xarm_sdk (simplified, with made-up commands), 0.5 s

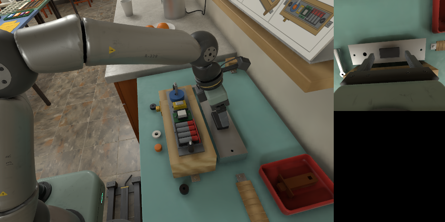R 579 216 87, 26 0 -97, -1 -100 0, 88. Camera 423 -174 524, 0 70 -71, 98 -13 -13
arm.set_servo_cartesian([579.2, 215.6, 86.6, -179.9, -14.9, -0.4])
arm.set_gripper_position(682)

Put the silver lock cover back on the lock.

arm.set_servo_cartesian([579.2, 215.6, 57.7, -179.8, -14.9, -0.4])
